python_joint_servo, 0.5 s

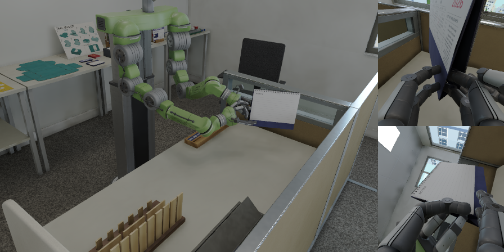R joints -4 2 65 19 127 -74 82, 664 56 284, 42 88 21, 36 6 -93, 29, tips 18 29 103, 18 74 147, -18 77 145, -18 -17 147. L joints -23 -7 47 83 118 82 -72, 659 117 241, 86 28 -43, 34 -94 9, 0, tips 18 6 145, 18 -6 145, -18 -6 145, -18 5 146. Torso joints 655. Base. Camera 1270 -1231 939, -53 70 -48, 78 62 4
right.servo_j([-0.067, 0.038, 1.131, 0.331, 2.212, -1.286, 1.427])
right.gripper.move(0.029)
right.move_thumb(0.018, 0.029, 0.103)
right.move_index(0.018, 0.074, 0.147)
right.move_middle(-0.018, 0.077, 0.145)
right.move_ring(-0.018, -0.017, 0.147)
left.servo_j([-0.395, -0.131, 0.813, 1.453, 2.054, 1.427, -1.258])
left.gripper.move(0.000)
left.move_thumb(0.018, 0.006, 0.145)
left.move_index(0.018, -0.006, 0.145)
left.move_middle(-0.018, -0.006, 0.145)
left.move_ring(-0.018, 0.005, 0.146)
torso.move(0.655)
base.move(0.000, 0.000, 0.000)

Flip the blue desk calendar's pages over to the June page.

right.servo_j([-0.080, 0.004, 1.193, 0.352, 2.174, -1.253, 1.465])
right.move_thumb(0.018, 0.029, 0.105)
right.move_index(0.018, 0.074, 0.146)
right.move_middle(-0.018, 0.074, 0.146)
right.move_ring(-0.018, -0.016, 0.147)
left.servo_j([-0.397, -0.131, 0.809, 1.454, 2.052, 1.419, -1.249])
left.move_thumb(0.018, -0.015, 0.132)
left.move_index(0.018, 0.030, 0.117)
left.move_middle(-0.018, 0.029, 0.119)
left.move_ring(-0.018, -0.029, 0.122)
